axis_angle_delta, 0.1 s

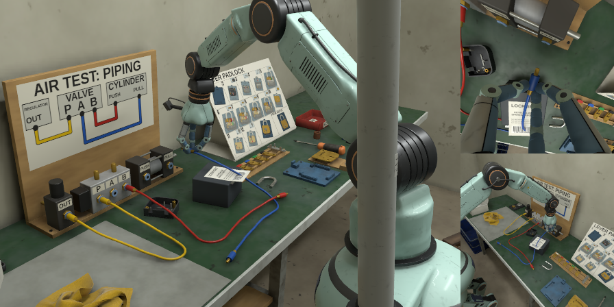R 592 -186 129, 13 1 -99, -15 -99 -3, 6, tips 0 -23 145, 6 1 147, -4 0 146. Base. Camera -247 815 676, 53 -75 -40, -81 -58 2

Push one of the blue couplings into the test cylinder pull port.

position: 2.6 0.0 -4.5; rotation: -0.05 -0.32 -0.95 3.3; gripper: 3.2; thumb: 0.0 2.6 -1.4; index: -3.6 -1.8 -3.5; middle: 3.4 -1.7 -3.3
base: 0.0 0.0 0.0
